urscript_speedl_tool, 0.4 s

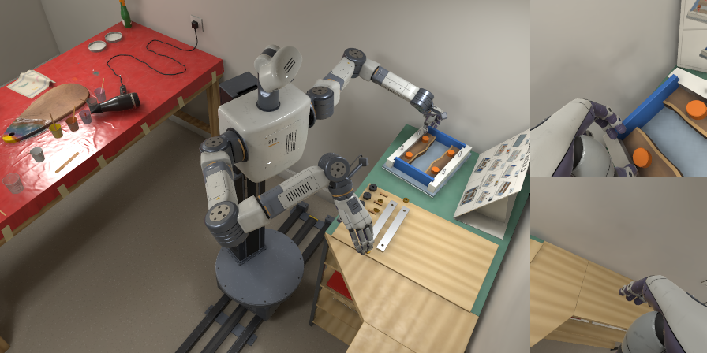R 263 1074 757, 0 100 0, 61 0 -80, 96, tips 15 -12 123, 21 106 124, 4 106 125, -13 107 122, -28 104 102. L 729 1330 1497, 2 100 0, -80 2 -60, 42, tips 16 -18 124, 24 -76 125, 6 -76 125, -10 -40 66, -22 -39 59. Base. Camera 2296, 1 74 67, 100 -1 0

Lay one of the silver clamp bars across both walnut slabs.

speedl(in_tool([0.000, 0.000, 0.000, 0.00, 0.00, 0.00]), a=5) # right
rq_move(0) # right
set_thumb([0.000, 0.000, 0.000]) # right
set_index([0.000, 0.000, 0.000]) # right
set_middle([0.000, 0.000, 0.000]) # right
set_ring([0.000, 0.000, 0.000]) # right
set_little([0.000, 0.000, 0.000]) # right
speedl(in_tool([0.026, 0.033, 0.000, 0.00, 0.00, 0.03]), a=5) # left
rq_move(142) # left
set_thumb([0.000, 0.000, 0.000]) # left
set_index([0.000, 0.000, 0.000]) # left
set_middle([0.000, 0.000, 0.000]) # left
set_ring([0.000, 0.000, 0.000]) # left
set_little([0.000, 0.000, 0.000]) # left
set_base([-0.008, 0.021, 0.022])
